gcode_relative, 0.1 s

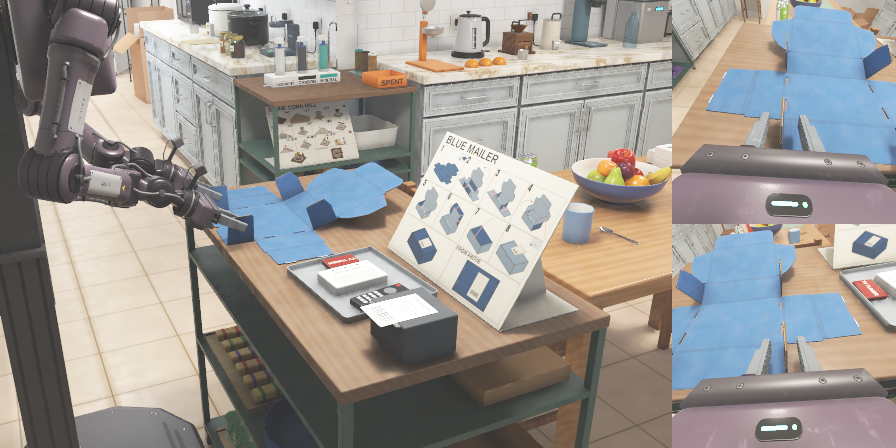R 366 -107 914, 86 -4 -50, -4 -100 -1, 36. L 375 121 914, 86 -3 -50, -4 -100 0, 41. Base. Camera -98 -1612 1545, 40 84 -38, 90 -43 -1

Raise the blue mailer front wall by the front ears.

T1 G91 G1 X0.0 Y0.0 Z0.0 A0.0 B0.0 C0.0 S0.4
T2 G91 G1 X0.0 Y0.0 Z0.0 A0.0 B0.0 C0.0 S1.8
